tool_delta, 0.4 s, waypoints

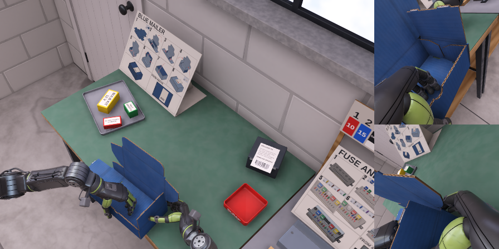R -93 1088 532, -92 24 31, 38 34 86, 91, tips 17 -6 124, 21 97 127, 4 104 125, -13 104 122, -28 103 103. L -234 1141 541, 4 96 -26, -97 -2 -22, 53, tips 16 -10 124, 21 -78 125, 4 -78 124, -12 -71 120, -28 -76 109. Base. Camera 2012, 0 77 64, 100 0 0

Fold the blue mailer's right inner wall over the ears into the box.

R501501510482501503498t500500500i499498500m500500500r500499500l500500500 L499503510497501500499t499499500i500501500m500500501r500497502 B500500500
